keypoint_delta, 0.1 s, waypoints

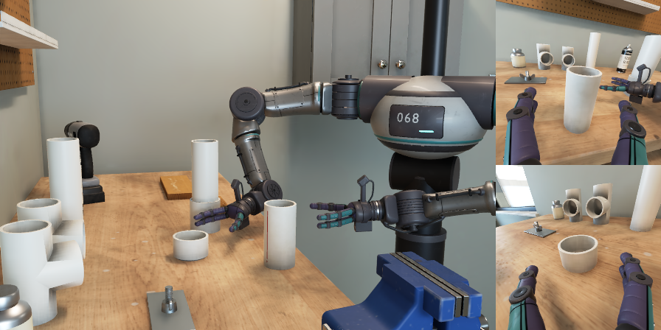R -67 313 1047, -63 18 -76, -77 1 64, 83, tips 0 -50 96, 8 49 96, -8 49 97. L 132 259 937, -100 5 -1, -1 -3 100, 83, tips 0 50 96, 8 -49 97, -8 -49 97. Camera 362, 0 18 98, 100 0 0

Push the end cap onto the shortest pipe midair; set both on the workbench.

R501499501500500499500501499t500501500i500500500m500500500 L499505500503491507497486507
